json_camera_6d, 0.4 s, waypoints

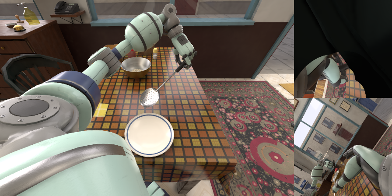R 379 96 296, -82 -45 35, 57 -61 56, 96, tips 15 -12 123, 21 106 124, 4 106 125, -13 107 122. L 168 -145 586, 25 60 76, -48 -60 64, 7, tips 18 -32 106, 18 -63 107, 6 -45 62, -10 -43 56. Camera 1257, -1 -72 -69
{"right": {"position": [0.379, 0.096, 0.296], "rotation": [0.043, -0.655, -0.754, 0.567, -0.606, 0.558], "gripper": 0.096, "thumb": [0.015, -0.012, 0.123], "index": [0.021, 0.106, 0.124], "middle": [0.004, 0.106, 0.125], "ring": [-0.013, 0.107, 0.122]}, "left": {"position": [0.168, -0.145, 0.586], "rotation": [-0.843, 0.521, -0.135, -0.476, -0.603, 0.640], "gripper": 0.007, "thumb": [0.018, -0.032, 0.106], "index": [0.018, -0.063, 0.107], "middle": [0.006, -0.045, 0.062], "ring": [-0.010, -0.043, 0.056]}}

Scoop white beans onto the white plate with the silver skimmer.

{"right": {"position": [0.380, 0.096, 0.296], "rotation": [0.042, -0.654, -0.755, 0.567, -0.607, 0.557], "gripper": 0.096, "thumb": [0.015, -0.012, 0.123], "index": [0.021, 0.106, 0.124], "middle": [0.004, 0.106, 0.125], "ring": [-0.013, 0.107, 0.122]}, "left": {"position": [0.118, -0.164, 0.602], "rotation": [-0.674, 0.665, -0.321, -0.715, -0.477, 0.512], "gripper": 0.000, "thumb": [0.019, -0.041, 0.102], "index": [0.019, -0.053, 0.103], "middle": [0.006, -0.045, 0.063], "ring": [-0.010, -0.043, 0.056]}}
